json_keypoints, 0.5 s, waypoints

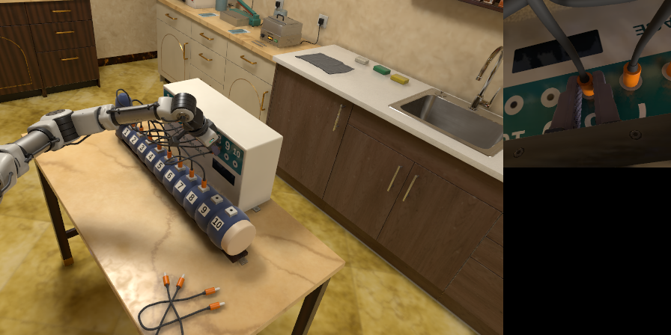R 883 37 1006, 54 2 -84, -1 100 2, 14. Base. Camera 267 -742 1687, 58 56 -59, 75 -64 13
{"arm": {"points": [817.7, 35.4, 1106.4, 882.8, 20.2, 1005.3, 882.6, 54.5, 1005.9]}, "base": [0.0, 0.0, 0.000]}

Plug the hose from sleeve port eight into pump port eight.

{"arm": {"points": [815.5, 36.2, 1105.4, 880.8, 14.4, 1004.2, 880.4, 62.4, 1005.0]}, "base": [-0.4, 0.0, 0.000]}
